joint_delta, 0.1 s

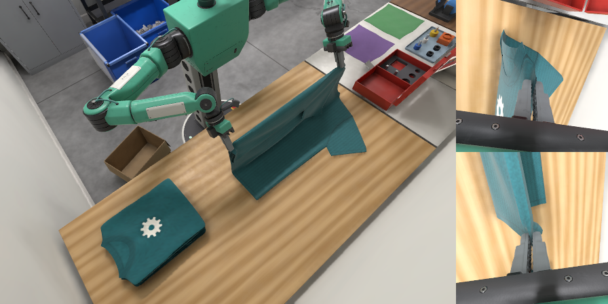R joints 104 67 -95 124 -107 77 -31, 564 -312 1029, 51 1 -86, 86 1 51, 4. L joints 114 69 -105 124 76 -73 -33, 565 328 1036, 51 -1 -86, 86 -1 51, 4. Torso joints 583. Base. Camera 1015 -615 1900, -43 28 -86, 63 77 -7

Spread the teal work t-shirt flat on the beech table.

R486513495525489501514499 L487514494526488498514498 B500500500
